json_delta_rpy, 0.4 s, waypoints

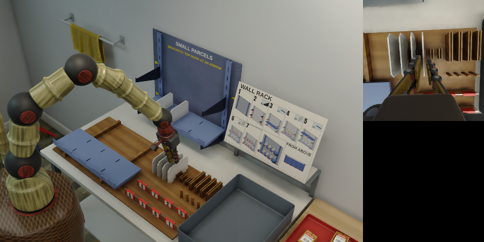R 648 46 145, 23 11 -97, 41 -91 0, 14. Camera 93 -1260 1425, 33 73 -60, 91 -41 1

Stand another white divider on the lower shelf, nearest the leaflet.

{"arm": {"position": {"x": 0.1, "y": 0.4, "z": -37.2}, "rotation": {"roll": 0.0, "pitch": 0.1, "yaw": 0.0}}}
